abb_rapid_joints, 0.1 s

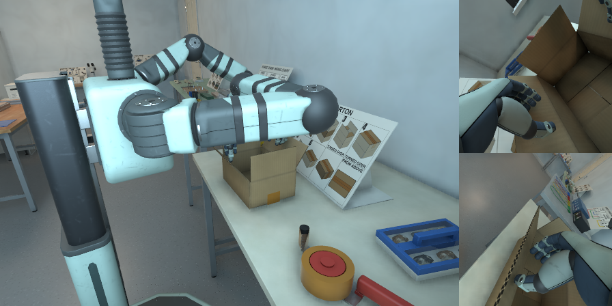R joints 94 33 97 135 62 11 -61, 339 5 939, 0 0 -100, 33 95 0, 41, tips 15 12 104, 18 66 105, 3 66 105, -10 67 103. L joints 122 9 22 78 -20 -43 -73, 542 39 938, -2 -1 -100, 2 100 -1, 40, tips 13 -13 105, 18 -65 105, 3 -65 105, -10 -67 102. Torso joints 705. Base. Camera -39 -724 1282, 43 82 -38, 88 -48 -5
T_ROB_R: MoveAbsJ [93.7,33.2,96.8,134.5,62.5,10.8,-60.5], vmax, fine, tool0;
T_ROB_R: g_MoveTo 41.1;
T_ROB_R: Set_thumb [14.7,11.9,104.4];
T_ROB_R: Set_index [17.9,65.5,105.4];
T_ROB_R: Set_middle [3.5,65.7,105.0];
T_ROB_R: Set_ring [-10.2,66.7,102.5];
T_ROB_L: MoveAbsJ [121.7,9.1,22.2,77.8,-19.6,-43.3,-72.7], vmax, fine, tool0;
T_ROB_L: g_MoveTo 39.9;
T_ROB_L: Set_thumb [13.0,-12.8,104.9];
T_ROB_L: Set_index [17.7,-65.2,105.2];
T_ROB_L: Set_middle [3.4,-65.4,104.7];
T_ROB_L: Set_ring [-9.7,-66.5,101.9];
Set_torso [705.2];
Set_base [0.0,0.0,0.0];

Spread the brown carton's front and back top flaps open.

T_ROB_R: MoveAbsJ [93.6,33.3,96.7,134.5,62.4,10.7,-60.3], vmax, fine, tool0;
T_ROB_R: g_MoveTo 44.6;
T_ROB_R: Set_thumb [23.7,8.8,104.5];
T_ROB_R: Set_index [18.0,65.3,105.4];
T_ROB_R: Set_middle [3.5,65.0,105.5];
T_ROB_R: Set_ring [-10.2,66.5,102.5];
T_ROB_L: MoveAbsJ [121.7,9.1,22.1,77.7,-19.4,-42.9,-72.5], vmax, fine, tool0;
T_ROB_L: g_MoveTo 40.0;
T_ROB_L: Set_thumb [13.1,-12.6,104.9];
T_ROB_L: Set_index [17.7,-65.9,105.9];
T_ROB_L: Set_middle [3.4,-65.6,104.4];
T_ROB_L: Set_ring [-13.3,-65.6,101.9];
